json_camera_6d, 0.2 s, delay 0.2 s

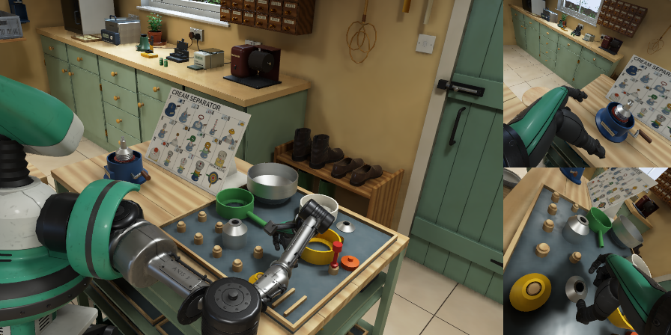R 82 237 1089, -6 89 45, -34 -44 83, 38, tips 15 10 114, 15 83 115, 6 44 75, -10 40 66, -21 39 59. L -633 -92 1366, 78 49 38, 14 45 -88, 96, tips 15 12 123, 23 -106 124, 6 -106 125, -10 -40 66, -21 -39 60. Base. Camera 738, 5 -89 -45
{"right": {"position": [0.082, 0.237, 1.089], "rotation": [-0.938, 0.106, -0.330, -0.342, -0.444, 0.828], "gripper": 0.038, "thumb": [0.015, 0.010, 0.114], "index": [0.015, 0.083, 0.115], "middle": [0.006, 0.044, 0.075], "ring": [-0.010, 0.040, 0.066], "little": [-0.021, 0.039, 0.059]}, "left": {"position": [-0.633, -0.092, 1.366], "rotation": [0.603, -0.746, -0.283, 0.140, 0.448, -0.883], "gripper": 0.096, "thumb": [0.015, 0.012, 0.123], "index": [0.023, -0.106, 0.124], "middle": [0.006, -0.106, 0.125], "ring": [-0.010, -0.040, 0.066], "little": [-0.021, -0.039, 0.060]}, "base": [0.000, 0.000, 0.000]}

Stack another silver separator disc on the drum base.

{"right": {"position": [0.082, 0.264, 1.100], "rotation": [-0.938, 0.111, -0.328, -0.342, -0.435, 0.833], "gripper": 0.038, "thumb": [0.015, 0.010, 0.114], "index": [0.015, 0.084, 0.115], "middle": [0.007, 0.044, 0.074], "ring": [-0.010, 0.040, 0.065], "little": [-0.021, 0.039, 0.059]}, "left": {"position": [-0.633, -0.092, 1.366], "rotation": [0.604, -0.746, -0.283, 0.140, 0.448, -0.883], "gripper": 0.096, "thumb": [0.015, 0.012, 0.123], "index": [0.023, -0.106, 0.124], "middle": [0.005, -0.106, 0.125], "ring": [-0.010, -0.040, 0.066], "little": [-0.021, -0.038, 0.061]}, "base": [0.000, 0.000, 0.000]}
